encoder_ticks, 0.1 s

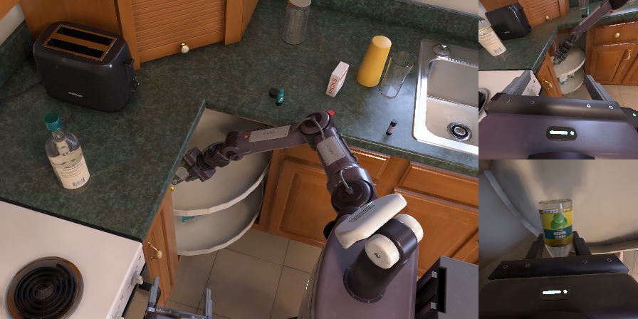R joints 58 65 -91 70 -17 -5 17, 609 -483 113, 63 -1 -78, -75 26 -61, 53. L joints 26 71 -23 136 -37 15 -122, 408 45 462, 26 -91 -31, -94 -17 -29, 110. Torso joints 601. Camera 237 407 1494, 12 -59 -80, -96 -28 6
2704,2792,1008,2847,1850,1990,2239,53,2344,2851,1785,3598,1629,2213,655,110,601

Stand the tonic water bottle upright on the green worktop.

2688,2914,1033,2993,1872,1965,2284,43,2343,2852,1785,3598,1629,2214,655,110,601
